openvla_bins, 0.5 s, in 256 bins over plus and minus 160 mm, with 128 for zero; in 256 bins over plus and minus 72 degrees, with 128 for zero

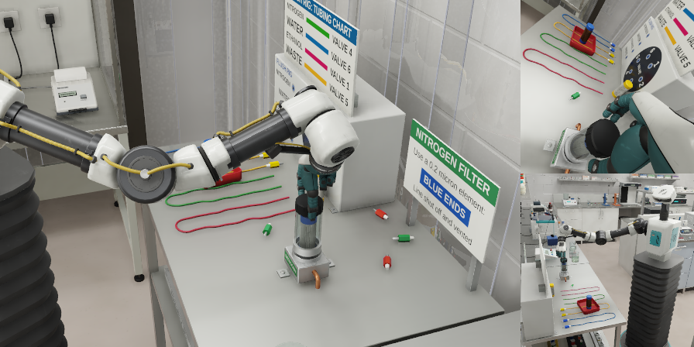R 96 57 1282, -1 86 50, -8 -50 86, 65, tips 15 7 124, 24 86 125, 6 87 125, -10 40 66, -21 39 60. Base. Camera 865, 0 -86 -51

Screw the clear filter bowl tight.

128 128 128 128 128 128 90 128 138 128 128 118 128 128 117 128 128 128 128 128 128 128 128 128 128
